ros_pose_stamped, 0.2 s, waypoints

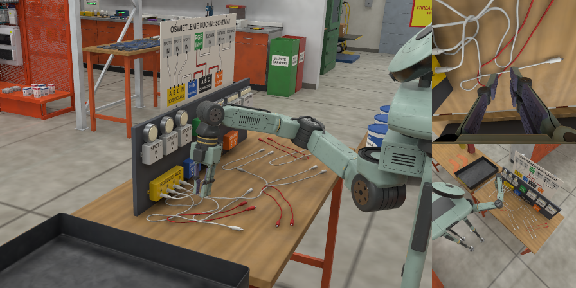R 744 56 102, 3 15 -99, -99 11 -1, 22. Base. Camera 118 1287 729, 40 -86 -32, -90 -44 3
pose: {position: {x: 0.7443, y: 0.0562, z: 0.1024}, orientation: {x: -0.665, y: 0.743, z: 0.048, w: 0.060}}
gripper: {position: 0.0220}
base: {forward: 0.0000, left: 0.0000, turn_left: 0.000}

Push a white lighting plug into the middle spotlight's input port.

pose: {position: {x: 0.7214, y: 0.0589, z: 0.0992}, orientation: {x: -0.788, y: 0.611, z: 0.059, w: 0.046}}
